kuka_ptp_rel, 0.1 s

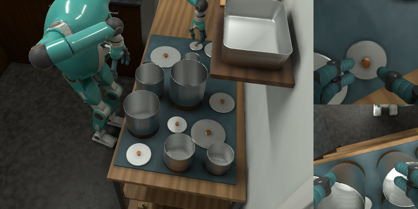R joints 126 89 -91 122 118 -91 -32, 353 -258 1114, 0 0 -100, 0 100 0, 82, tips 0 -50 146, 12 49 147, -12 49 147. L joints 101 60 -102 68 110 -71 0, 579 315 915, 0 0 -100, -90 43 0, 31, tips 0 25 145, 12 -24 147, -12 -23 147. Torso joints 472. Base. Camera 844 -1069 2051, -22 57 -79, 93 36 0

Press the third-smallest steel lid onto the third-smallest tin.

R: GRIP(82.8)
L: GRIP(30.8)
